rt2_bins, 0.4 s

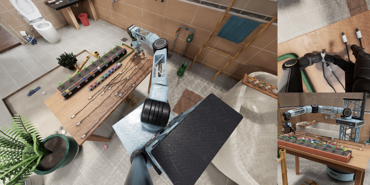R 823 -472 39, -12 -21 -97, -98 17 9, 5, tips 0 -17 157, 30 93 177, 0 11 160, -30 94 176. Base. Camera -7 163 829, 39 -30 -87, -61 -79 0

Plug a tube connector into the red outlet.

0 147 141 117 128 127 114 255 128 128 128 128 128 128 128 128 128 128 128 128 128 128 128
